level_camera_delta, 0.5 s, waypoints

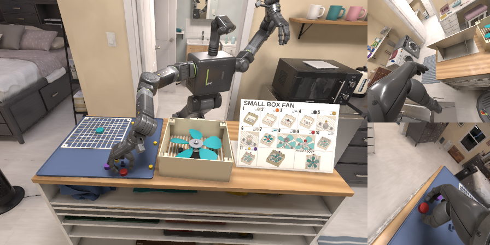R -232 605 574, 0 100 0, -99 0 -16, 39, tips 15 20 124, 24 73 125, 6 74 125, -10 40 66, -21 39 59. L 505 198 1161, 0 100 0, -39 0 92, 96, tips 15 12 123, 21 -106 124, 4 -106 125, -13 -107 122, -28 -104 102. Base. Camera 640, 2 55 84, 100 -3 0

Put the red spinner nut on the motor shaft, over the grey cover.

R500515500500500500501t500500500i500500500m500500500r500500500l500500499 L500500500500500500500 B500500500
